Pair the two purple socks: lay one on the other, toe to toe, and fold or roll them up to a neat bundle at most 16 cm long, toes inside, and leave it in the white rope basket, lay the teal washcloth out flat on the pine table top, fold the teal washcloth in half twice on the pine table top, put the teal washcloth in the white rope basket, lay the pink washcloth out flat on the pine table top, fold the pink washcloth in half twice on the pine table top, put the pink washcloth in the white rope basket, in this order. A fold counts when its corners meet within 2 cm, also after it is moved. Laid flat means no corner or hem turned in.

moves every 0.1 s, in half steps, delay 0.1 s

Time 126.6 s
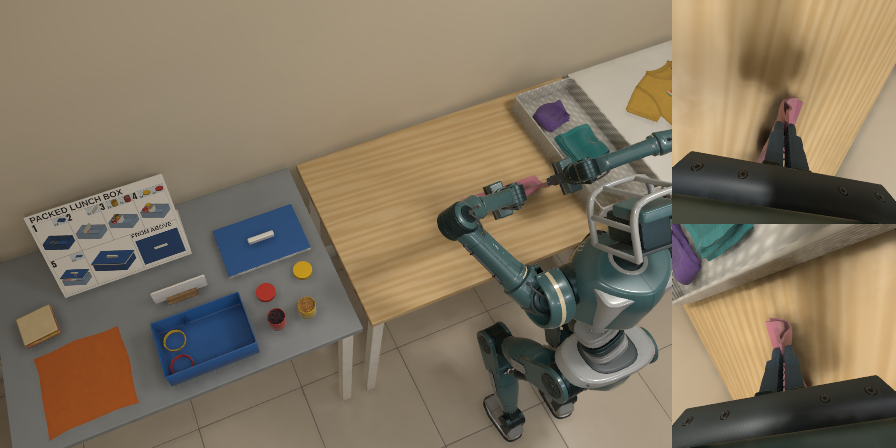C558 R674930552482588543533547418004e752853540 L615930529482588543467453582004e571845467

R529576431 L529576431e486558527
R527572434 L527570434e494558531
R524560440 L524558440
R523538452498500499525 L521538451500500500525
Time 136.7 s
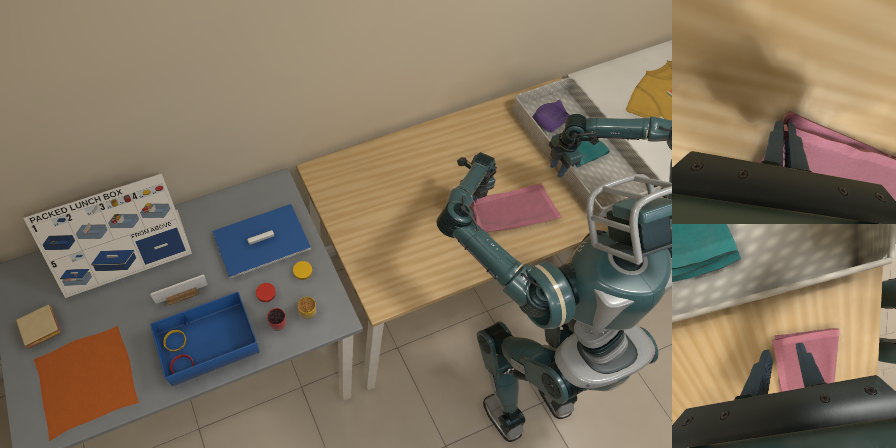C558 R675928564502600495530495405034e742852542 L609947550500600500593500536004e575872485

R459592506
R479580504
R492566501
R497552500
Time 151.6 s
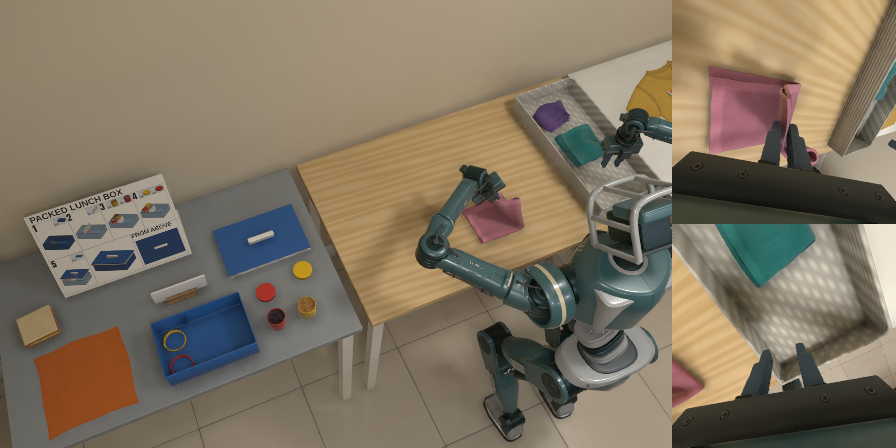C558 R720914562500600500600500506033e784859525 L622927538550584521577446532010e557878460

L464570484509500479500
L475566490508500483500
R497500498500500500503 L479554491506500487521
R479502491500496500500 L479526491
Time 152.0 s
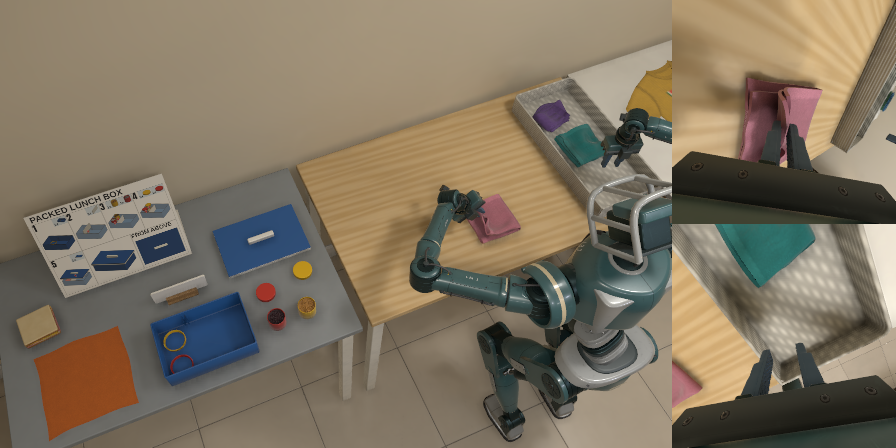C558 R720914563500600500600500506033e784859525 L613941534563573526568432528010e553889449

R457504484500490500508 L481498492500500500518
R429506474500486500500 L482486494498500506500
R408508468500482500509e437470534 L485484493495500509500e497478498
R399508463500480500500e425466537 L489484494495500509500e494476501
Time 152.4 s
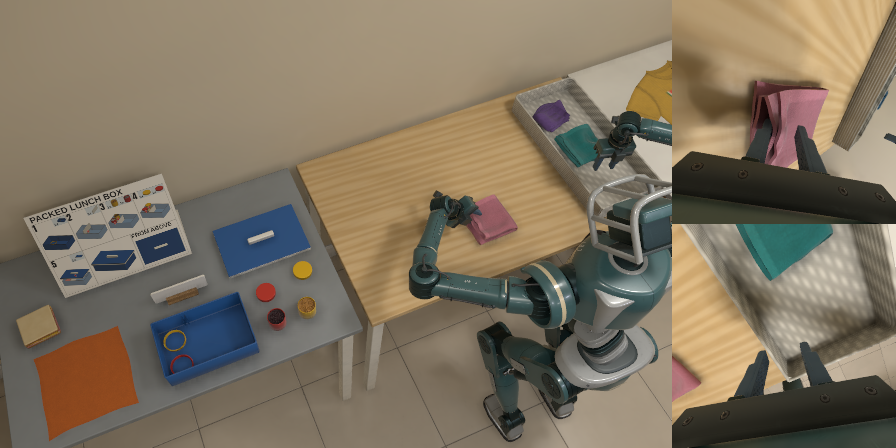C558 R711915559500600500599500512044e779857528 L609943532564572527567431528032e552891446

R399508463500478500509e419472535 L490482497497500510500
R400508462500478500500e415478532 L491484495495500509500
R399508463500480500508e411482529 L489482494495500509504
R399508463499482502500e409486525 L487482494495500509500
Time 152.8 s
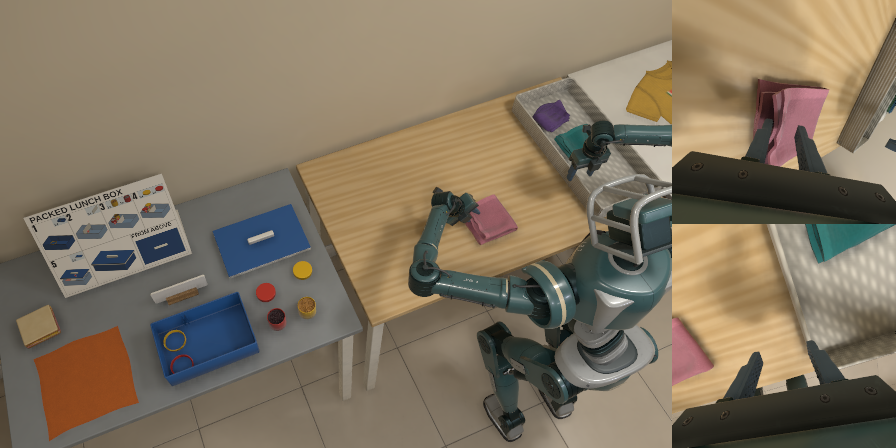C558 R687917551501600500596499529065e757850537 L607939531558578524572437530033e552886446

R402508463499484502504e408490519 L483482492494500513500
R400508462502488501500e405490514 L474478484489500524500
R401508457502494501504e403494507 L463474479485500534500
R402506456499498502500e402496501 L456470475483500540500
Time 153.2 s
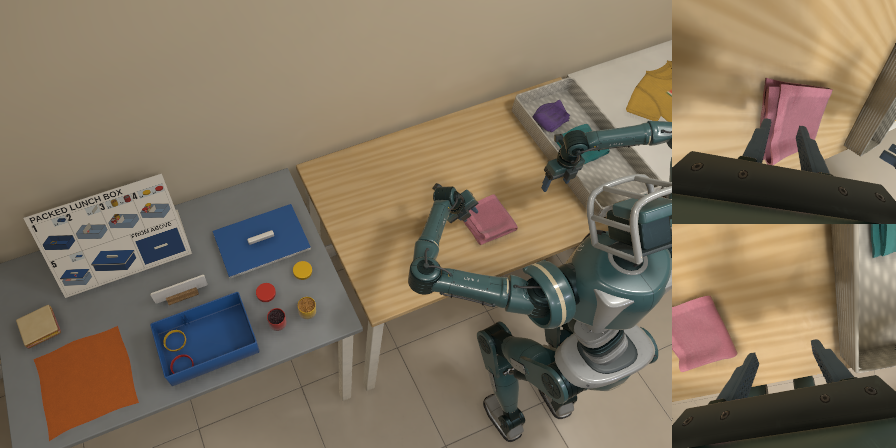C558 R666918543500600500592499538077e737848540 L602935529546586519580450534036e552880447

R404506457499498502504e404500495 L453470473481500543500
R401506457e401502490 L451468471480500545500
R406508458e406506484 L452470470481500543500
R418506465 L459474475483500538500
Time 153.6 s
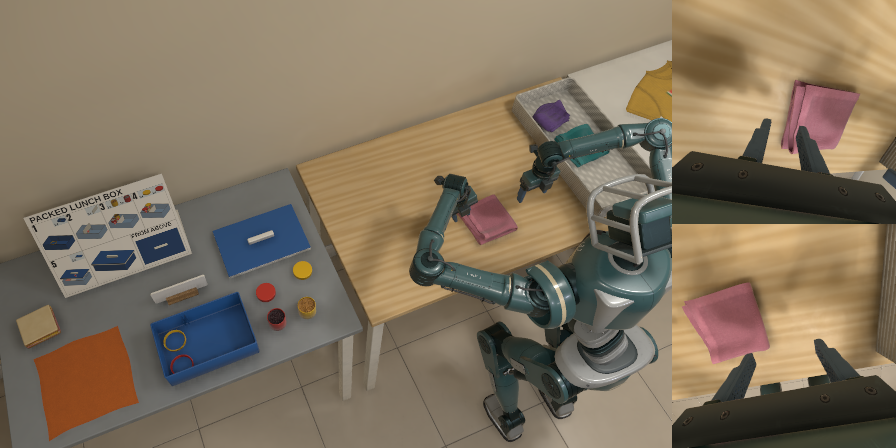C558 R649919536500600500592500539081e721848539 L593929524521597509590477538036e553874449

R437504473 L468482482486500527500
R466502485 L483488492492500517500
R488502496500500500503
L501500498
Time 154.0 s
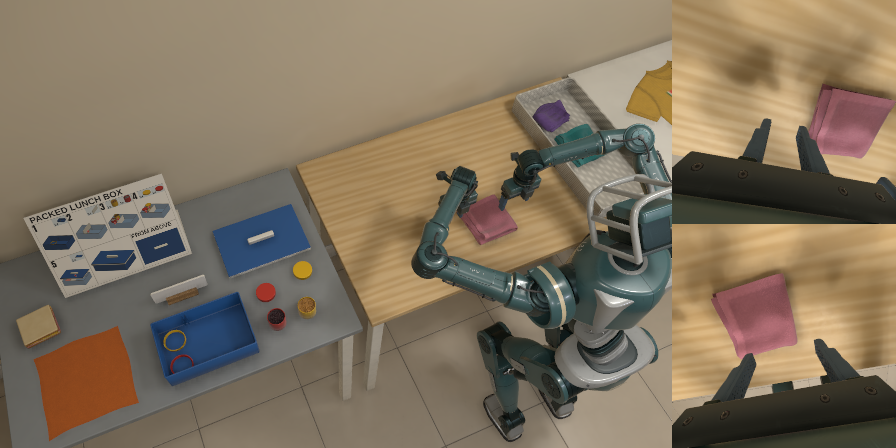C558 R635920530500600500592500539081e708850536 L586925520500600500592500539036e554870452

hold
hold
hold
hold
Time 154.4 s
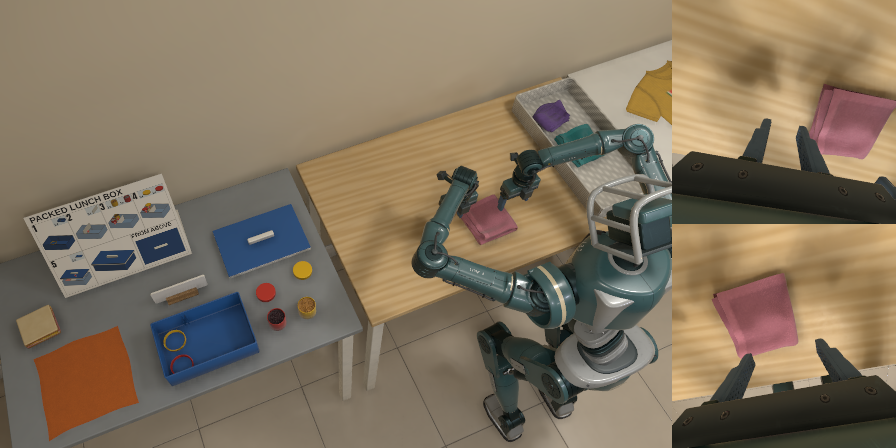C558 R635920530500600500592500539084e708850536 L587925520500600500592500539036e554870451

R530496514 L511508506
R563492530500502500500 L522514515500500497503
R588488544 L532518521
R598488550e600488516 L535520523501500498504
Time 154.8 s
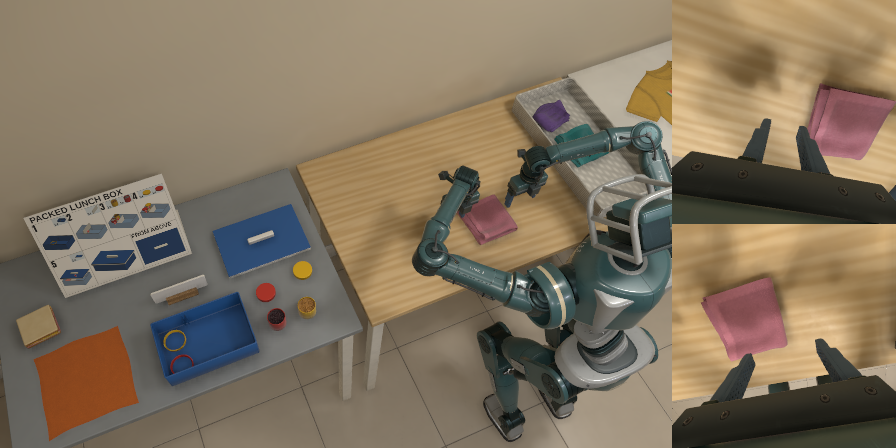C558 R643919534500600500592500538084e714849538 L590927522501600500592499539039e555870453

R601488550e603490508 L537522521501500498500
R602488548e604498504 L537524521501500498503
R604488549e604506498 L537524521501500498500
R605488551e603508492 L537522524502500497500
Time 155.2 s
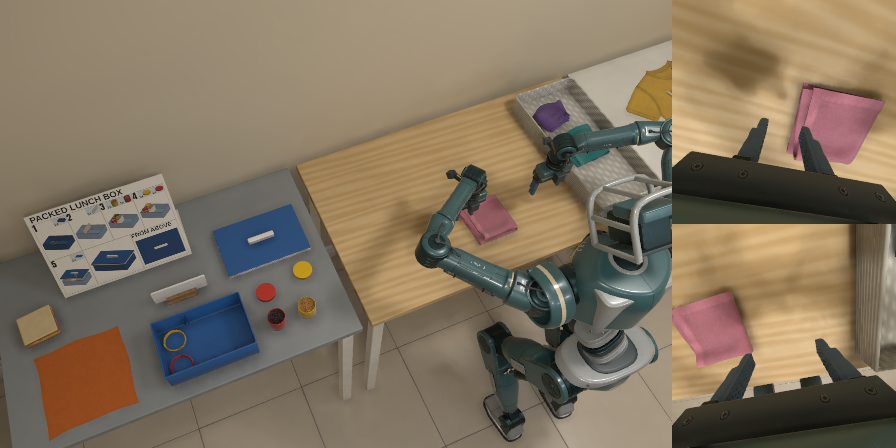C558 R667917545500600500592500538084e741848540 L598932527502600501592498539044e558872462

R603488551500502500500e598510486 L537524521
R598488547 L534526522
R571492533 L526540516
R541494520 L515552510501500498503
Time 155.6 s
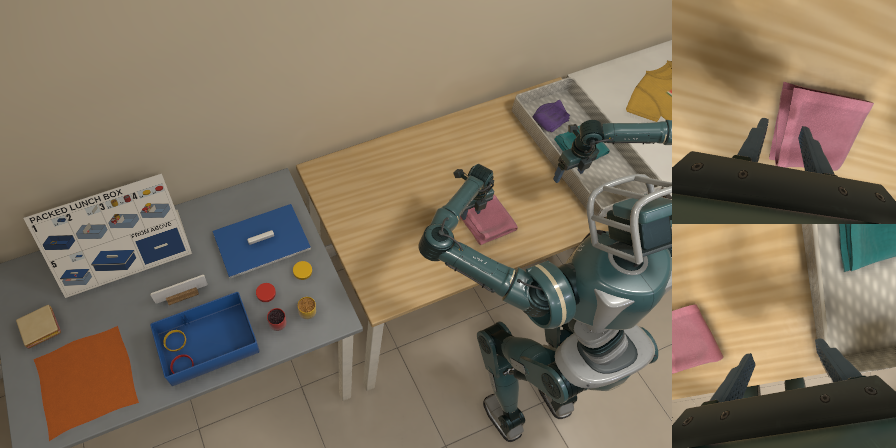C558 R686914553499600500593501538084e756850537 L605937531503600501592497539044e560873467

R514498508 L503556502
L500548500501500498489
L504530501500500500500
L508510503500500500478
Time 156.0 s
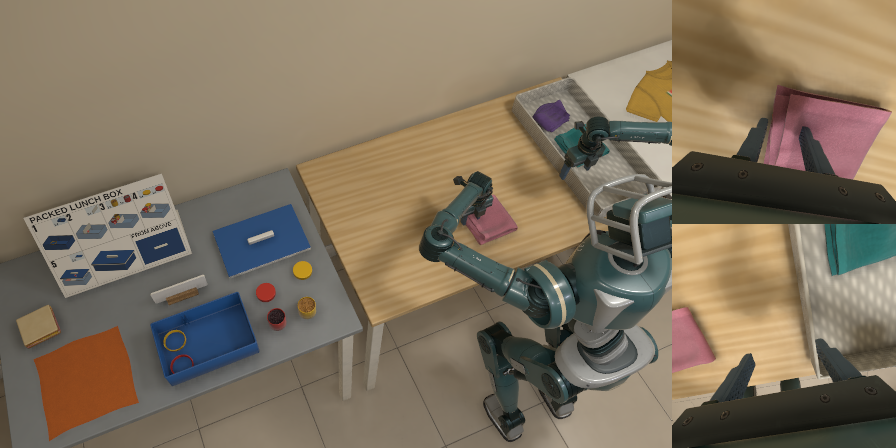C558 R689914555499600500593501538084e761851536 L606947531504600502592495539040e561878469

L508504503
L506504502499500502490
L508504503499500502490
L508504503499500502491
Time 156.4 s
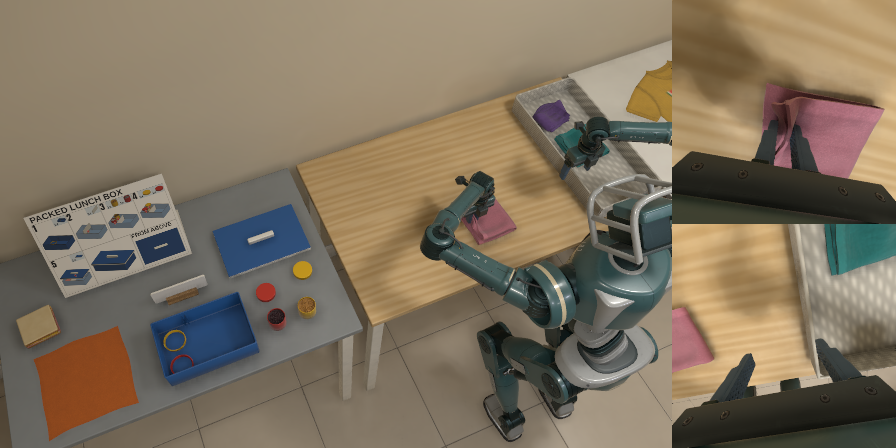C558 R689914555500600500593500538084e761851536 L608947532504600502592496539015e562879471

L509504502500500500492
L509504502500500500494
L506506502500500500495
L504508501498500499495
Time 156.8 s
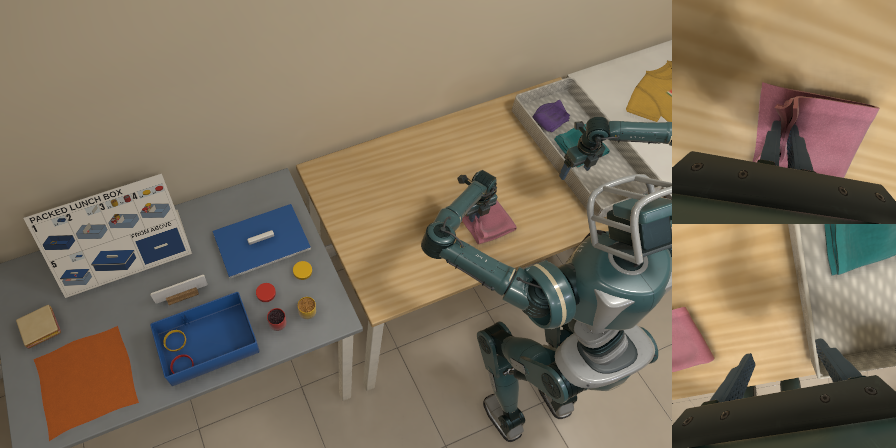C558 R689914555500600500593500538084e761851536 L610947533504600502592496539010e563878472

L501508498498500499495
hold
hold
L504474501498500503500e508476509
L515440504495500506500e516460518
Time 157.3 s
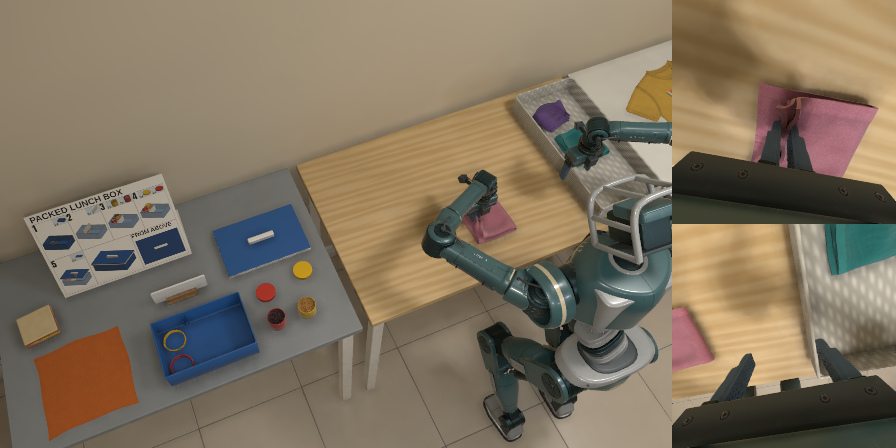C558 R689914555500600500593500538084e761851536 L610947533504600502592496539010e564877473

L533412513
L548406520499500504500
L566414529
L578430534
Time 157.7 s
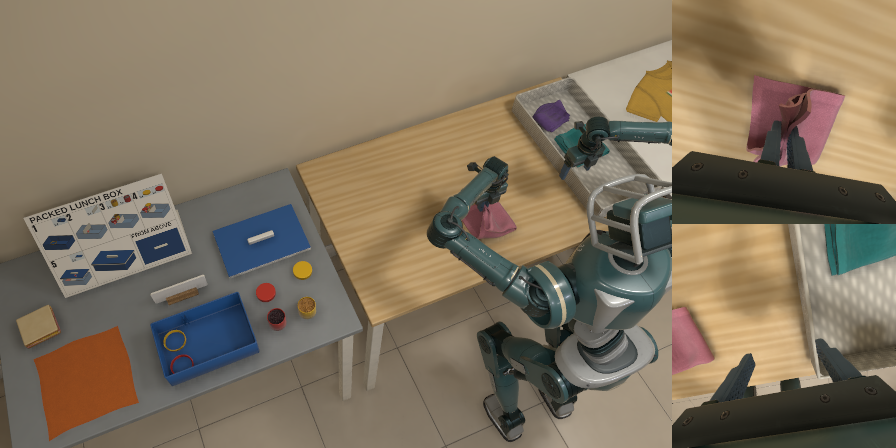C558 R689914555500600500593500538084e761851536 L617930536500600500592500539010e570868479

L576450533
L558468523
L512490502
L465508483
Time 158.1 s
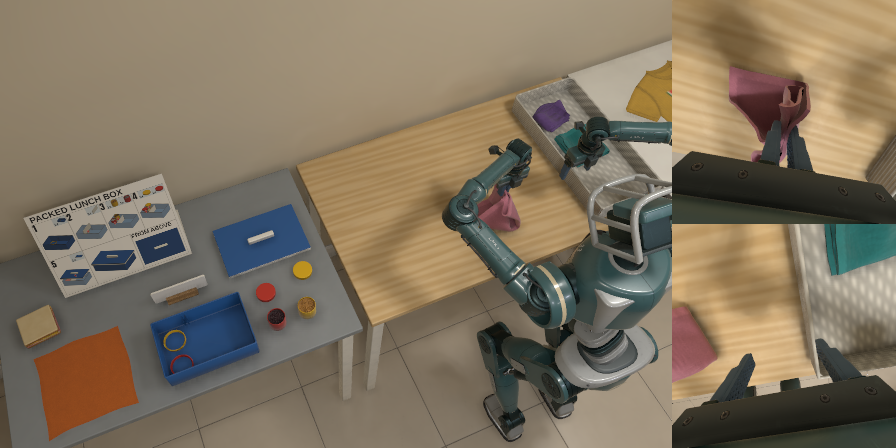C558 R689914555500600500593500538084e761851536 L631920542500600500592500539010e578864486

L432530469
L425546466e447518451
L432560466
L443566472
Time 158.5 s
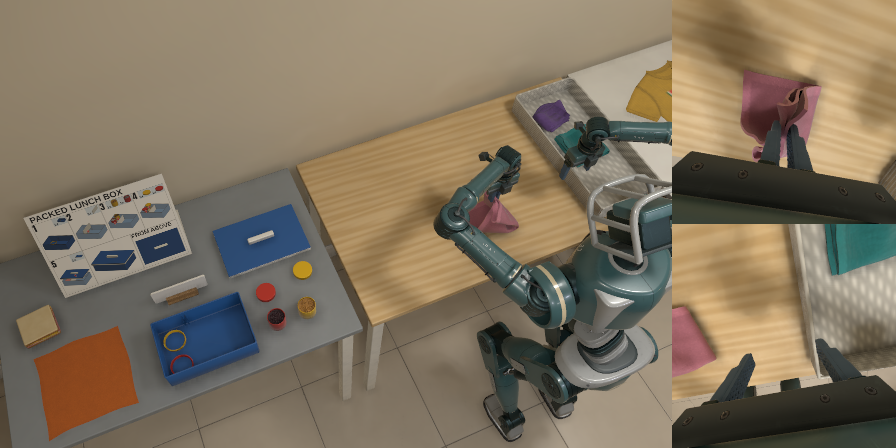C558 R689914555500600500593500538084e761851536 L618927536500600501592500539010e568868476

L458566479
L470562486
L479556491
L485548493
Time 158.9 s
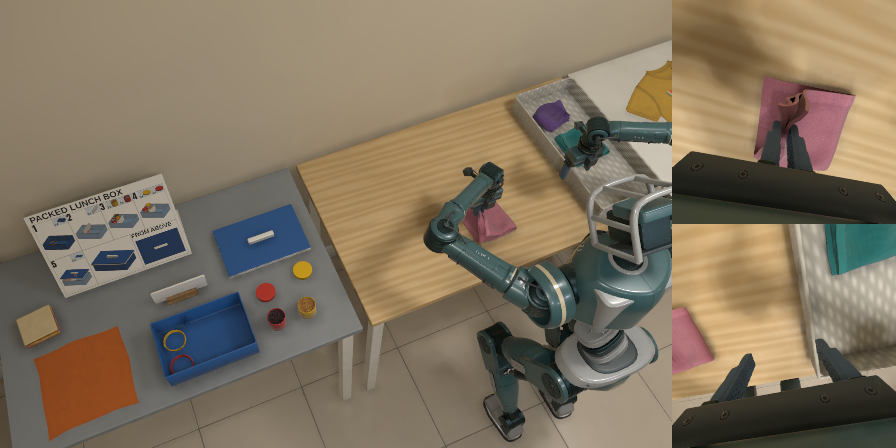C558 R689914555500600500593500538084e761851536 L610939532500600500592500539010e564874473

L491530495
hold
hold
hold
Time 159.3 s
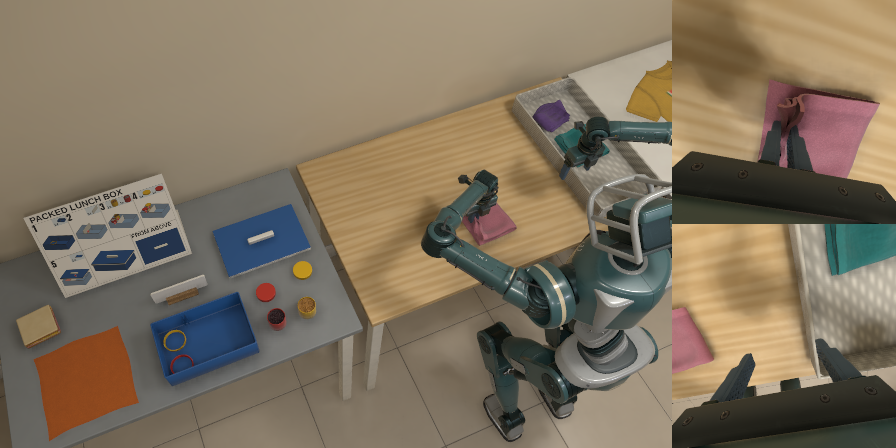C558 R689914555500600500593500538084e761851536 L608946531500600501592500539010e563877472

L500500500506500487500
L500500500512500469500
L497500500520500455500
L500498500524500447500
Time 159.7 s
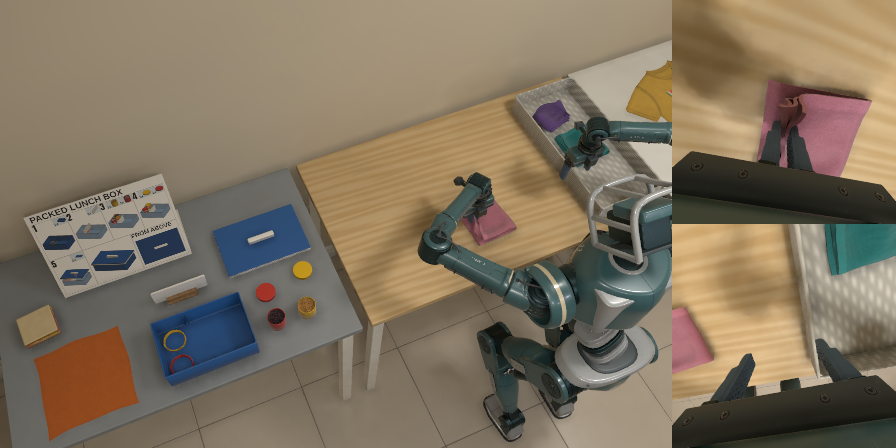C558 R689914555500600500593500538084e761851536 L608946531519598508590480538010e558881463

L500498500524500445500
L500500500522500446500
L500500500520500455500e485532445
R498500499 L498498499516500467520
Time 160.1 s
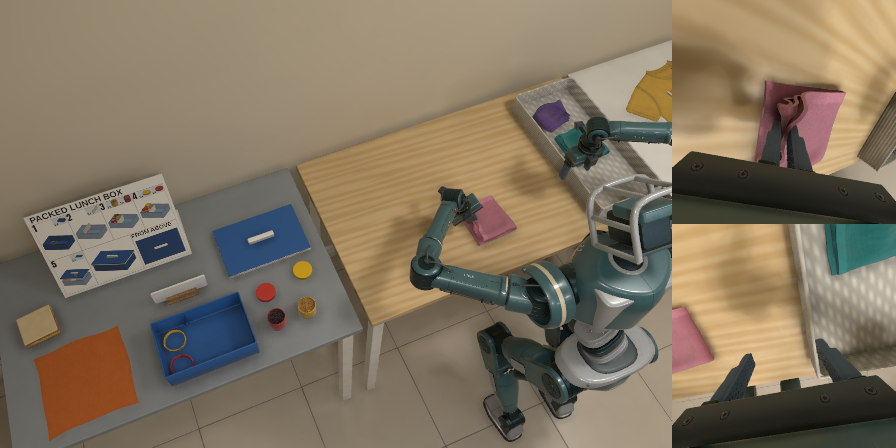C558 R688914555500600500593500538084e761851536 L608945531552582522576443532010e553889449

R482502491 L490488497511500480500
R459504480 L481480492505500491515
R432506469501498498500 L477476490500500500500
R414508460e419480512 L477476490495500506503
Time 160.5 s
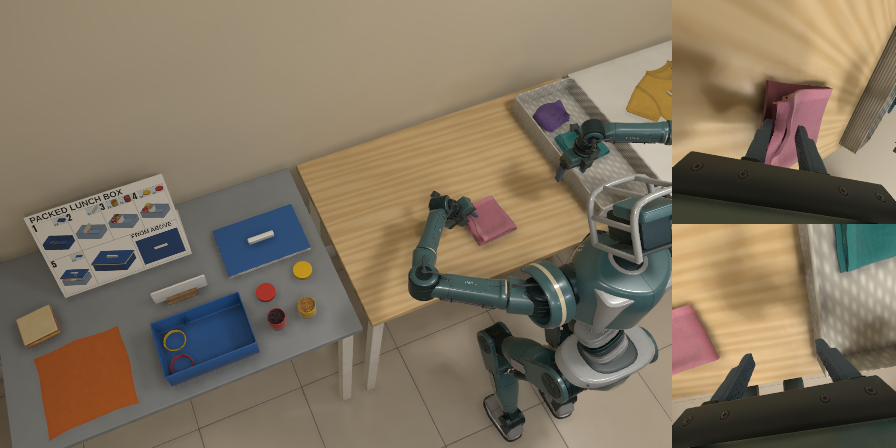C558 R683915552500600500593500538084e757851537 L605942530560576526570435530032e552890444

R406510454500498500500 L479474491494500511500
R405510453 L477472490493500515500
R405512453499498502500 L471468485488500528500
R404512454e404496498 L461462479480500545500
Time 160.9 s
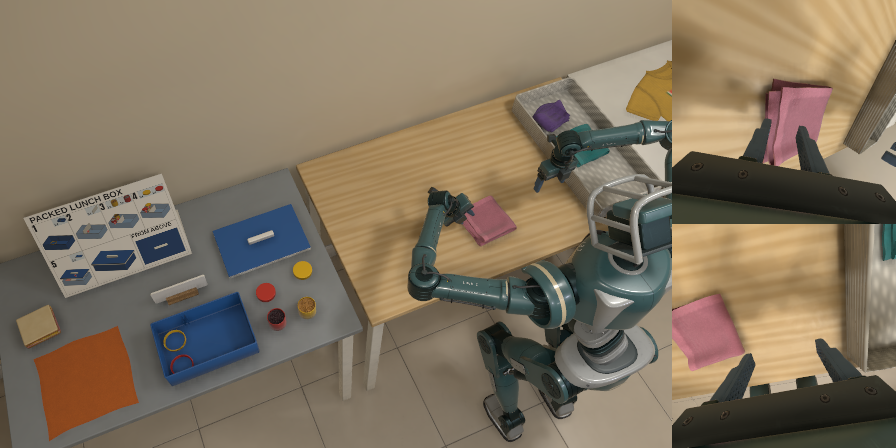C558 R661917542501600500592500539084e734848540 L599936527549584521578446533036e551885443

R406514454e405498491 L453458475475500557500
R411514455e409504486 L449456475473500560500e510442542
R423514462e422508486 L455460477475500554500
R441508471 L465468483481500543500
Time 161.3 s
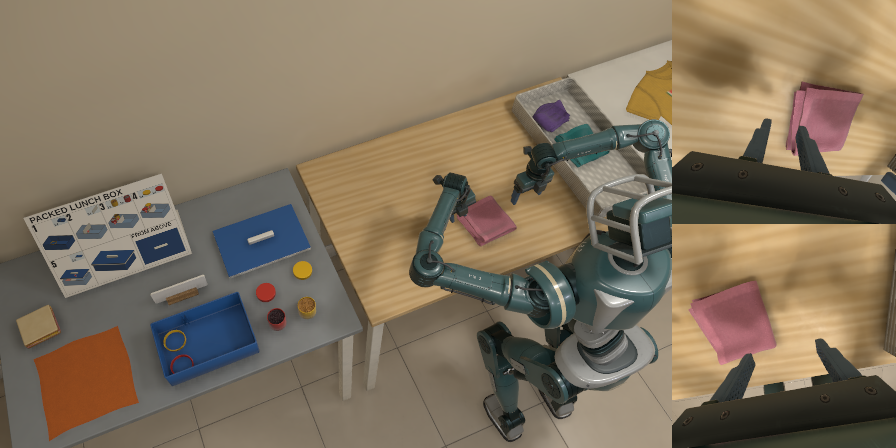C558 R642920533501600500592500539084e715848538 L589927523511599505591487539036e553874450

R467504484 L480484489487500526500
hold
hold
hold
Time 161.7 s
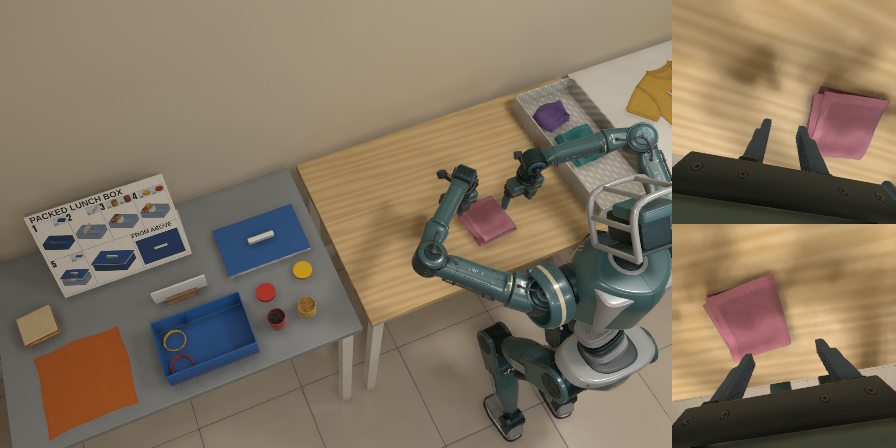C558 R638920531500600500592500539084e711849537 L587925521500600500592500540036e554871453

R500500500
hold
R515498507500500500494 L506504505
R541496520 L513510516
R568492534500502500492 L522516527500498500500
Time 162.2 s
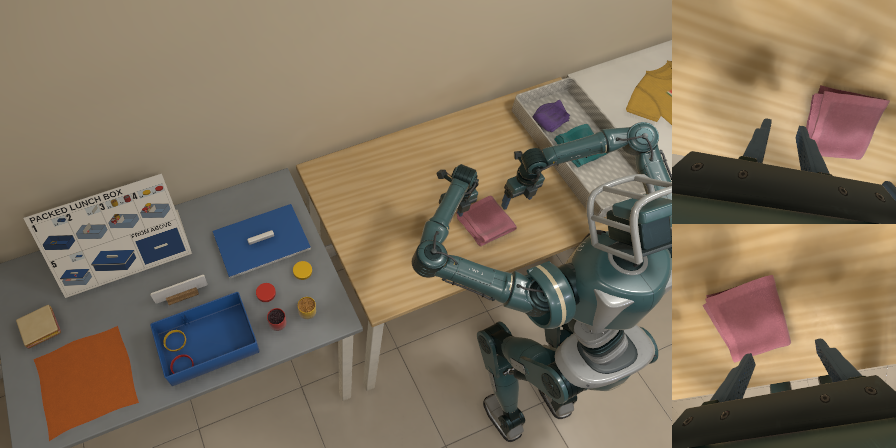C558 R640920532500600500592500539078e715849538 L588926522500600500592500539036e555872455

R584488542 L527522534
R592486542500500500493e593492508 L530524536501498498500
R596486543e597494503 L531524538501498498500
R596486543500502500492e594498498 L530522536501498498500
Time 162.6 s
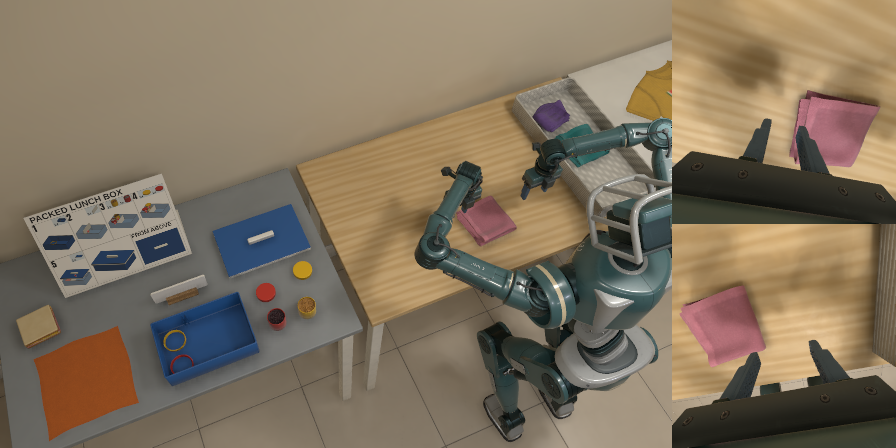C558 R658918540499600500592501539064e734847540 L593930529501600500591499541036e558873463

R595488545 L530524536501498498500
R593488543501502498492 L530526536
R591488539 L527528534500498500500
R585486532500500497491 L520534526
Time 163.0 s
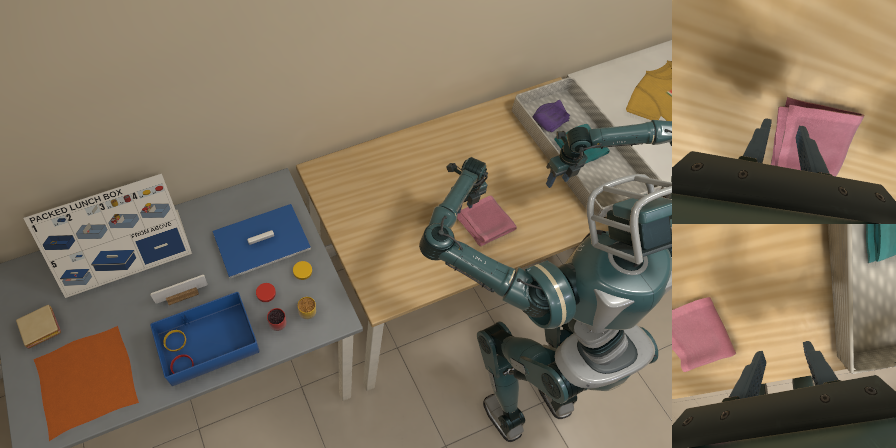C558 R678915549499600500593500538048e754849538 L600935536502600500591498542036e563875471

R573486520e565506480 L512542514
R561488510500500500492e556504478 L503548505
R552488505 L500548500503500500500
R539492503 L503538500501500498487
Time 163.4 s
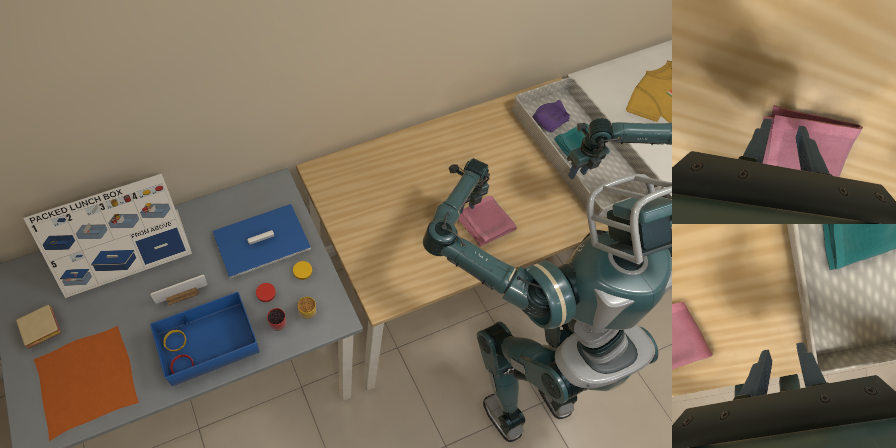C558 R693912553499600500593501538032e766851534 L602944539502600500591498542036e564880474

L506518502
L509504505500500500490
L509502505499500502490
R500500500 L509502505500500500490
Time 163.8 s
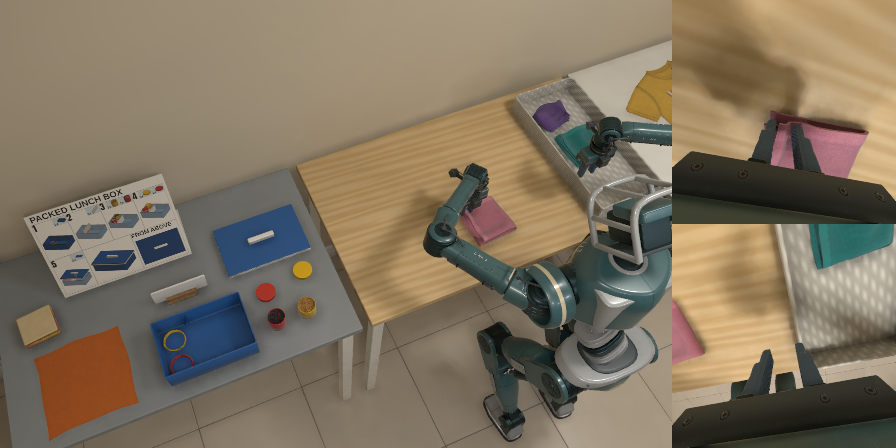C558 R696912553500600500593500538032e768852533 L603947540502600501591498542025e565881475

L512502504500500500490
L508504503500500500492
L504504501500500500493
L500504500500500500494
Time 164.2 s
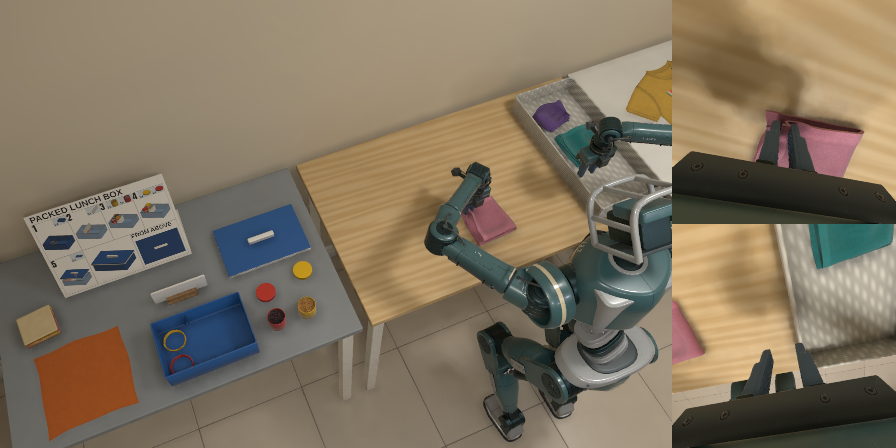C558 R696912553500600500593500538032e768852533 L605947541502600501591498542012e566881476

L500502500500500500494
L500502500500500500495
hold
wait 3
L510478497499500502500
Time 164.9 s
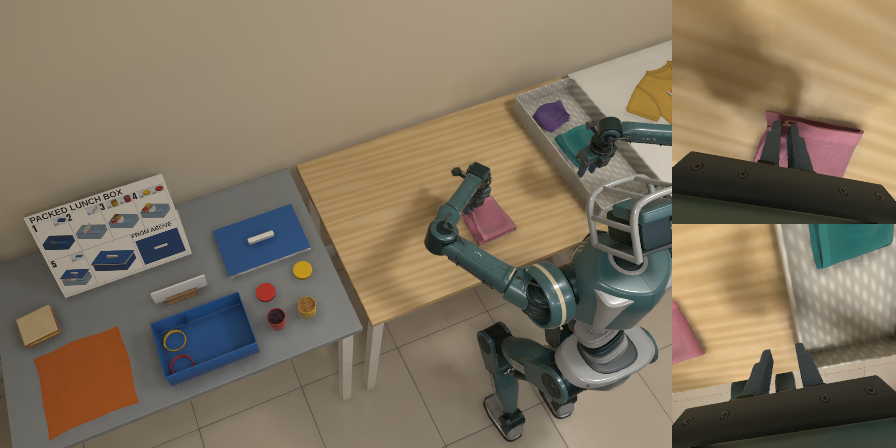C558 R696912553500600500593500538032e768852533 L605947541502600501591498542011e566881476

L522456495498500503500
L543458491
L558476485e516476518
L561494484e516486518
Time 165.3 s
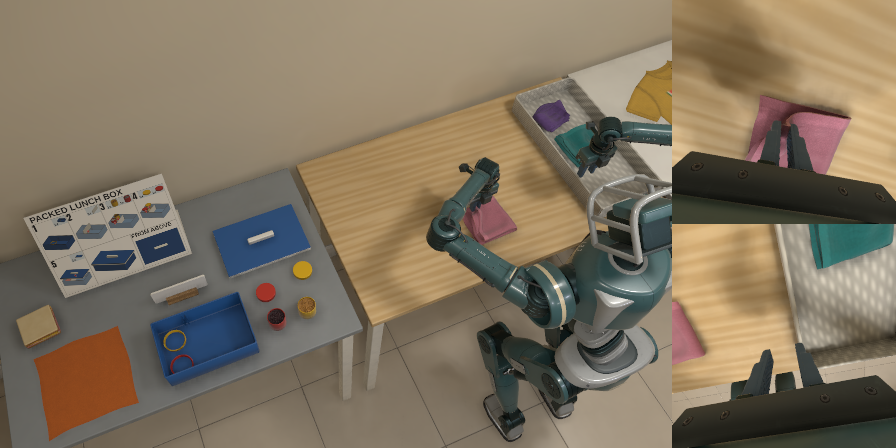C558 R696912553500600500593500538032e768852533 L611941539500600500591500542010e567878477

L551504487500500500522
L530506491
hold
L500500500
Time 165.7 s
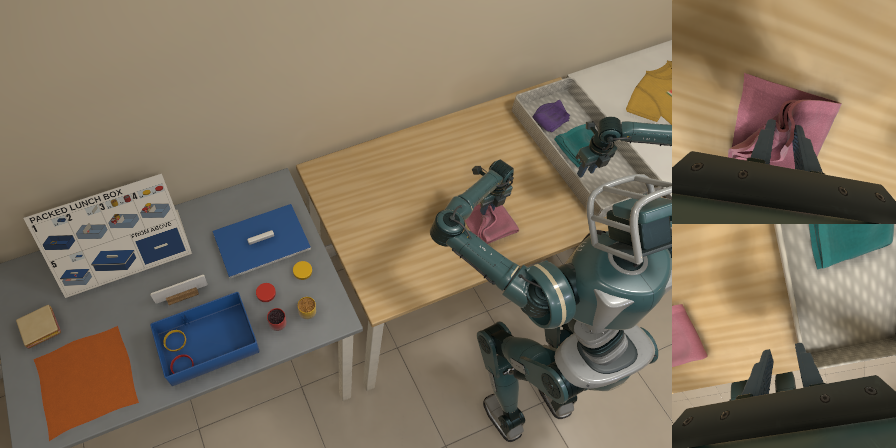C558 R696912553500600500593500538032e768852533 L620941536500600500591500542033e570876480

L499496502
L492468504
L481442505
L449444506
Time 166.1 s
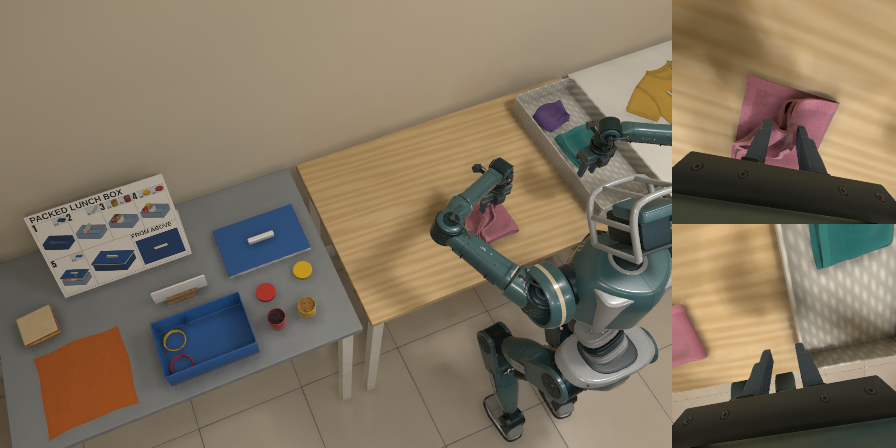C558 R696912553500600500593500538032e768852533 L618935537500600500591500542032e569874479

L423464503500504500500
L415484501
L432496499500504500500
L460500499
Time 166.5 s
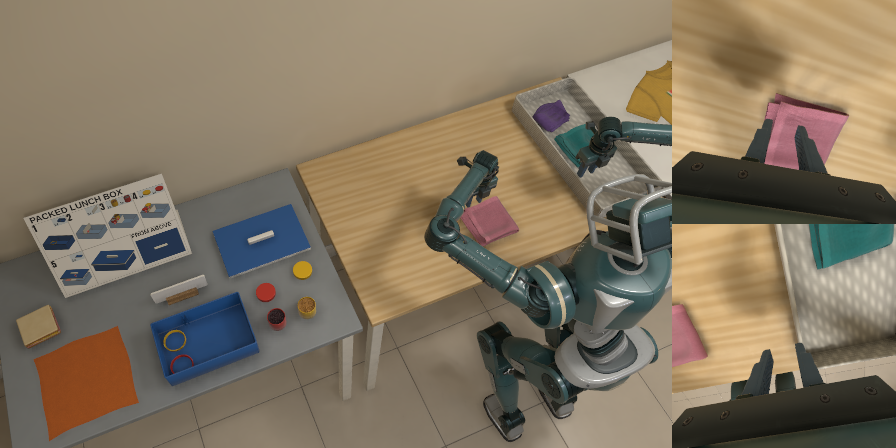C558 R696912553500600500593500538032e768852533 L604930538501600500591499540032e565872474

hold
hold
hold
R469506494 L485498490
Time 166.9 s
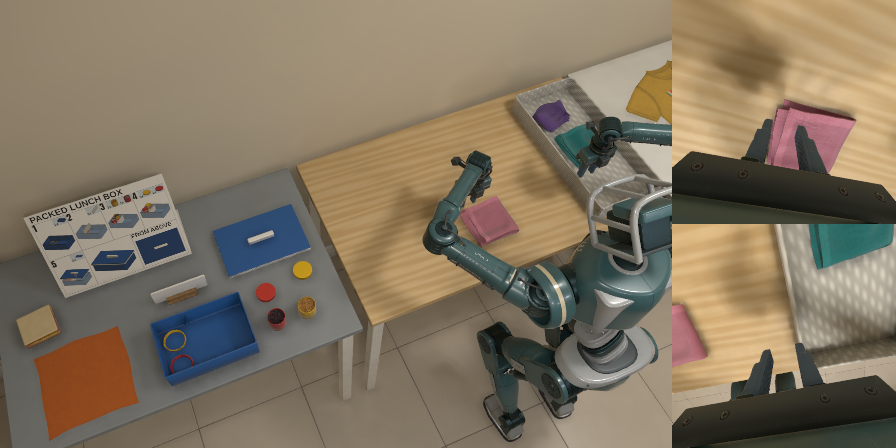C558 R696912553500600500593500538032e768852533 L601930538500600500592500540032e563873472

R437510486501500498503 L469494481
R411514480500498497500e415480527 L456492472
R399516476500498497504e400480526 L449488467
R395518475e394486521 L448488466
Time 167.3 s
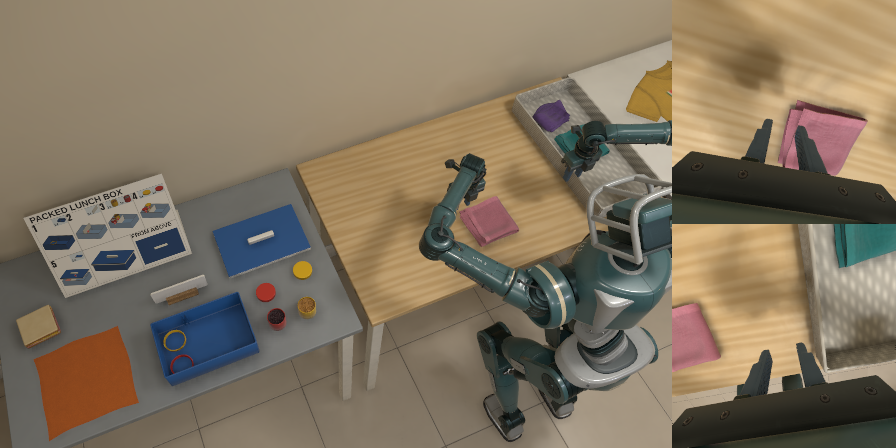C558 R683914550501600500592499538037e758849537 L594929533500600500592500540032e560873467

R393518474 L448488466
R393516477502498501500 L448490466
R393516477502498501504 L448488466
R395516475501498498500e391506495 L448488466
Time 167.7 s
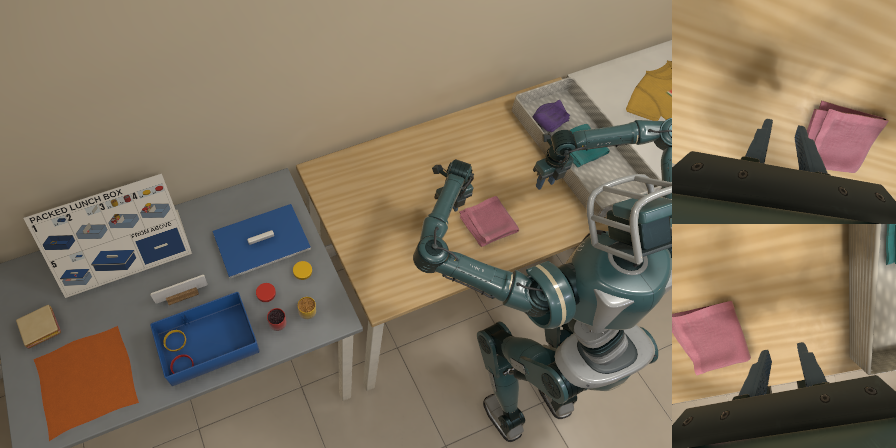C558 R658918544502600501592498539041e730849541 L582926526500600500592500540032e555873455

R395516475e390508487 L448488466
R395518475e397516482 L448490466
R396518476500498500504e395522475 L449490467
R396518476 L449488467
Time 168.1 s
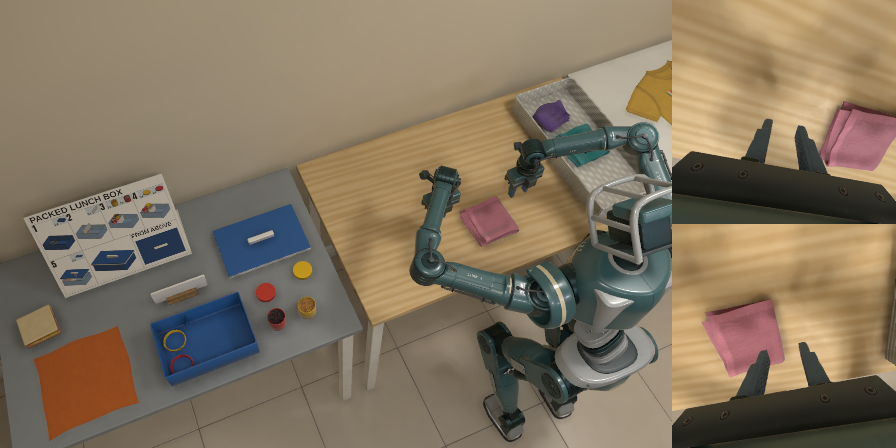C558 R635921539503600501592497540045e707852537 L570923519500600500592500540032e552873445

R397520475503498500500 L451488469
R402534473 L461492475
R408546471 L474494482
R417562470 L485496490
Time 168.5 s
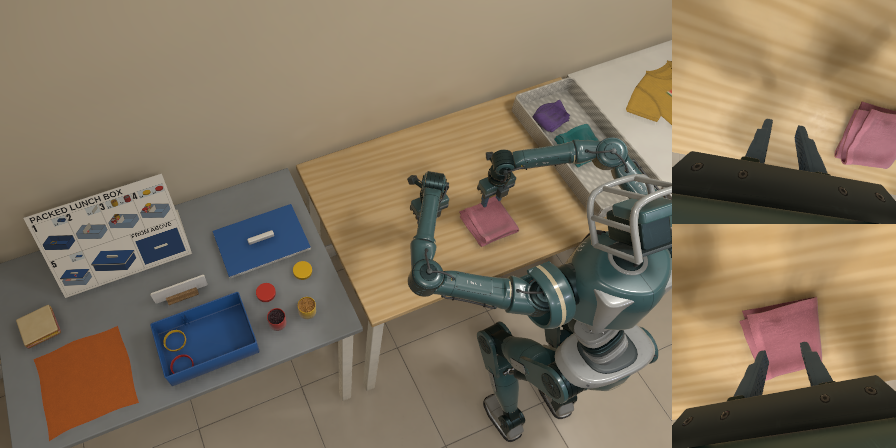C558 R615928534504600501591496541045e686861528 L562922513500600500592500540032e551874439

R428570471
R454568481
R475562493
R490554500e490548497
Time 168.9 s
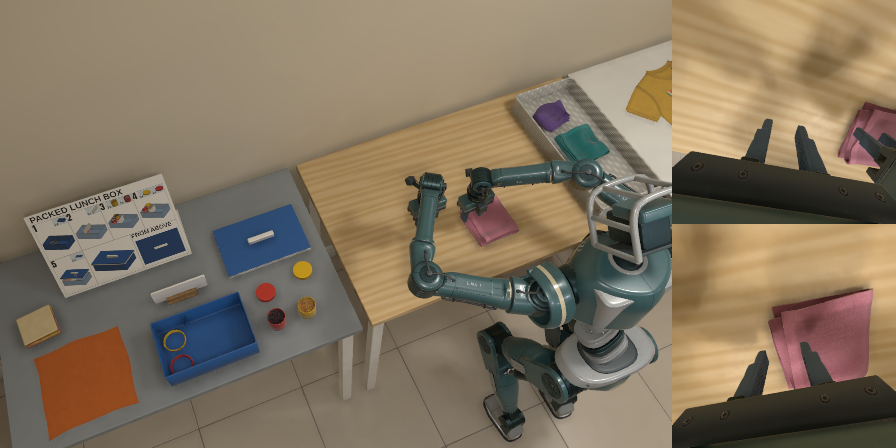C558 R604942529504600502591496541045e675872520 L561921513500600500592500540032e550874438

R497548500499500502490e502548507
R505528504
R509510505500500500483
R509502505
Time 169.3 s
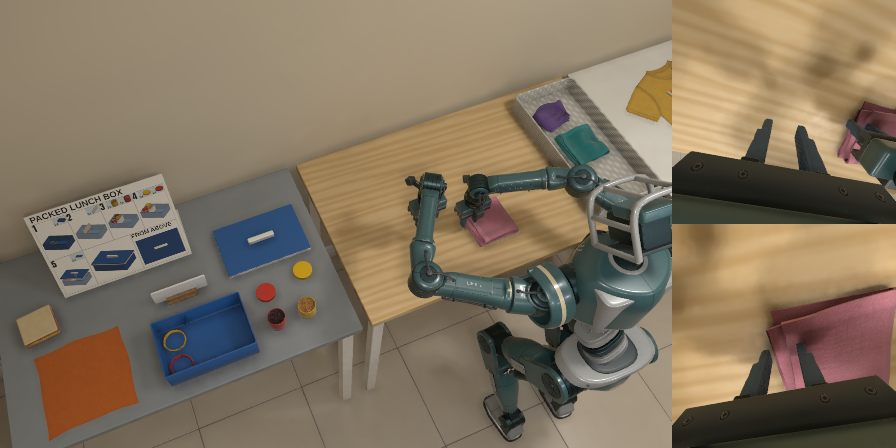C558 R604948530504600501591496541031e675879521 L561921513500600500592500540032e550874438

R509504505500500500490
R509502505500500500490
R509502505500500500491
R509504505500500500493
